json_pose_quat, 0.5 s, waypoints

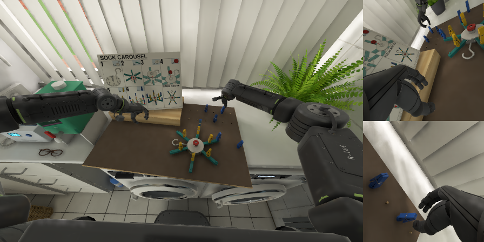R 699 -238 90, 1 -26 -96, 100 -1 1, 25, tips 13 20 105, 19 58 105, 5 58 105, -8 34 56, -18 33 50. L 524 220 124, 0 0 -100, -71 70 0, 36, tips 12 -15 104, 20 -63 105, 6 -64 105, -8 -34 55, -18 -33 50. Base. Head 2 49. Camera 132 4 582, 65 3 -76, 4 -100 0
{"right": {"position": [0.699, -0.238, 0.090], "rotation": [0.097, 0.704, 0.697, -0.090], "gripper": 0.025, "thumb": [0.013, 0.020, 0.105], "index": [0.019, 0.058, 0.105], "middle": [0.005, 0.058, 0.105], "ring": [-0.008, 0.034, 0.056], "little": [-0.018, 0.033, 0.050]}, "left": {"position": [0.524, 0.220, 0.124], "rotation": [0.002, 0.384, -0.923, 0.000], "gripper": 0.036, "thumb": [0.012, -0.015, 0.104], "index": [0.020, -0.063, 0.105], "middle": [0.006, -0.064, 0.105], "ring": [-0.008, -0.034, 0.055], "little": [-0.018, -0.033, 0.050]}, "base": [0.000, 0.000, 0.000], "head": [0.039, 0.860]}

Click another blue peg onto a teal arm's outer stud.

{"right": {"position": [0.697, -0.237, 0.054], "rotation": [0.098, 0.704, 0.697, -0.091], "little": [-0.017, 0.033, 0.049]}, "left": {"position": [0.525, 0.220, 0.124], "gripper": 0.035, "thumb": [0.013, -0.015, 0.104], "middle": [0.006, -0.063, 0.105], "little": [-0.017, -0.033, 0.049]}}
